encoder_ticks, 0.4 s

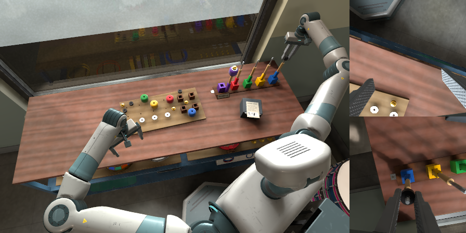R joints 108 83 -104 57 -91 94 -159, 440 -844 244, 0 0 -100, 74 67 0, 25. L joints 93 46 -86 110 -86 95 -116, 570 234 253, 0 0 -100, 0 100 0, 128. Torso joints 725. Base. Camera 143 285 1176, 39 -30 -87, -63 -77 -1
3276,2993,868,2691,1018,3122,240,25,3108,2567,1070,3297,1071,3131,733,128,725,0,0,2048

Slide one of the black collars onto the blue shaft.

3229,2999,858,2698,1044,3069,242,0,3108,2568,1070,3297,1071,3131,733,128,725,0,0,2048
